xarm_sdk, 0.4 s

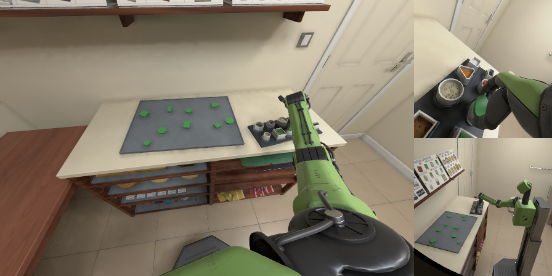R 505 -647 63, 0 0 -100, -6 -100 0, 48, tips 16 15 124, 24 79 126, 6 78 125, -10 43 56. Base. Head -18 48. Camera 125 -25 592, 64 -21 -74, -31 -95 0
arm.set_servo_cartesian([505.3, -647.1, 62.7, -179.7, 0.0, -3.3])
arm.set_gripper_position(428)
arm.move_thumb(16.0, 15.1, 124.4)
arm.move_index(24.0, 78.5, 125.6)
arm.move_middle(6.2, 78.3, 125.2)
arm.move_ring(-9.9, 43.3, 56.0)
base.move(0.0, 0.0, 0.0)
head.move(-18.0, 48.1)

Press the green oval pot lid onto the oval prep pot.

arm.set_servo_cartesian([505.2, -647.0, 69.4, -179.7, 0.1, -3.3])
arm.set_gripper_position(297)
arm.move_thumb(18.1, 49.1, 115.4)
arm.move_index(22.5, 61.6, 122.5)
arm.move_middle(5.6, 61.1, 119.9)
base.move(0.2, 0.0, 0.0)
head.move(-17.9, 48.1)
